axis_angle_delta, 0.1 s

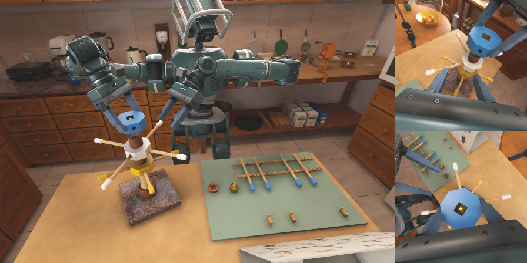R 509 -249 349, 16 39 -90, 92 -39 -1, 80. L 481 -141 322, 46 -62 -64, -80 -60 0, 58. Base. Camera 1040 -88 655, -82 6 -56, 9 100 -3

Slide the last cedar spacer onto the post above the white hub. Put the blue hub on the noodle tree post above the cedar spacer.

right position: 0.0 0.0 -0.9; gripper: 7.0
left position: 0.0 0.0 0.0; rotation: 0.49 0.87 -0.08 0.1
base: 0.0 0.0 0.0
